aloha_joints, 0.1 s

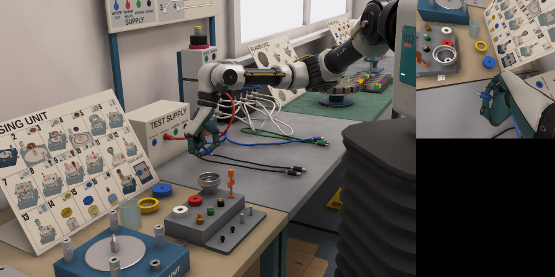R joints 1 60 107 69 -76 11, 399 -415 81, -32 17 -93, 94 15 -30, 1, tips 16 36 105, 19 58 108, 6 45 63, -10 43 56, -22 42 51. Torso joints 335. Base. Camera 615 721 548, -18 -92 -34, -98 20 -4
[0.025, 1.043, 1.868, 1.197, -1.333, 0.199, 0.01, 0.016, 0.036, 0.105, 0.019, 0.058, 0.108, 0.006, 0.045, 0.063, -0.010, 0.043, 0.056, -0.022, 0.042, 0.051, 0.335, 0.000, 0.000, 0.000]

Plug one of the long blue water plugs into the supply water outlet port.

[0.074, 0.954, 1.875, 0.995, -1.404, 0.472, 0.00, 0.019, 0.056, 0.092, 0.023, 0.036, 0.092, 0.007, 0.045, 0.063, -0.010, 0.043, 0.056, -0.022, 0.042, 0.051, 0.335, 0.000, 0.000, 0.000]
